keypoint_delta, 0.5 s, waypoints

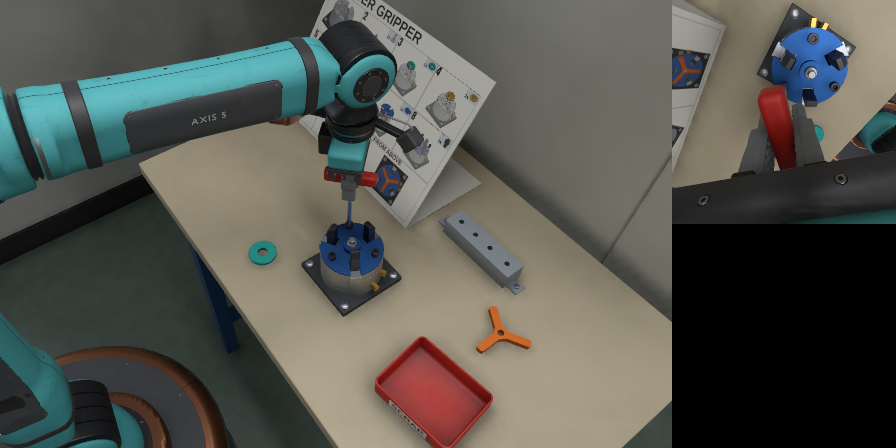R 24 661 589, 0 100 0, -19 0 -98, 17. Camera 840, 0 79 62, 100 0 0

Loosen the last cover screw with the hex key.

R500494500493500484506500516
